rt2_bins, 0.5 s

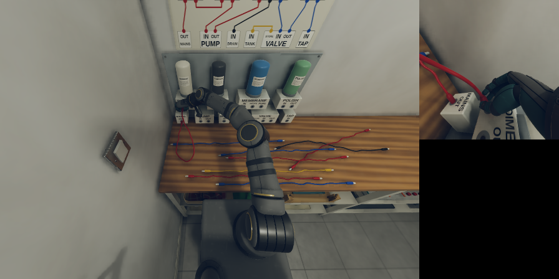R 648 316 1002, 47 14 -87, 2 98 17, 12, tips 12 28 104, 20 53 105, 5 52 105. Base. Head 0 52. Camera 16 159 1536, 61 0 -79, 0 -100 0

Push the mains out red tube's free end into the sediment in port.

0 112 128 124 128 114 131 194 128 123 128 128 131 128 128 130 128 128 128 128 128 128
